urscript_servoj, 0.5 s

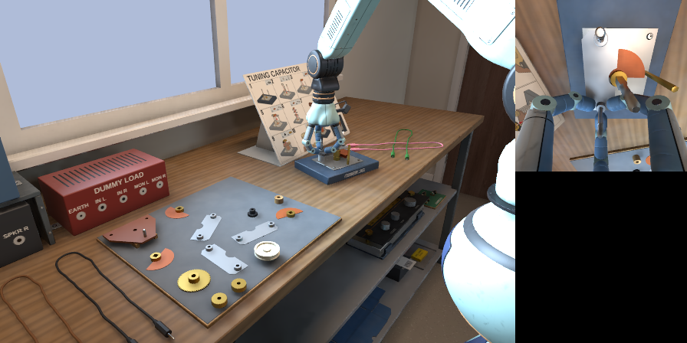R joints 20 42 93 4 39 -158, 496 -186 857, 0 0 -100, -72 70 0, 19, tips 0 -18 131, 15 9 131, -15 8 133. Torso joints 286. Base. Camera -57 641 1234, 64 -65 -40, -72 -69 -3
servoj([0.3440, 0.7243, 1.6195, 0.0631, 0.6826, -2.7632])
rq_move(222)
set_thumb([0.000, -0.018, 0.131])
set_index([0.015, 0.009, 0.131])
set_middle([-0.015, 0.008, 0.133])
set_torso([0.286])
set_base([0.000, 0.000, 0.0000])

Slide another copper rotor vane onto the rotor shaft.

servoj([0.3466, 0.6224, 1.6154, 0.0567, 0.7885, -2.7569])
rq_move(220)
set_thumb([0.000, -0.018, 0.132])
set_index([0.016, 0.008, 0.131])
set_middle([-0.016, 0.009, 0.133])
set_base([0.000, 0.000, 0.0001])
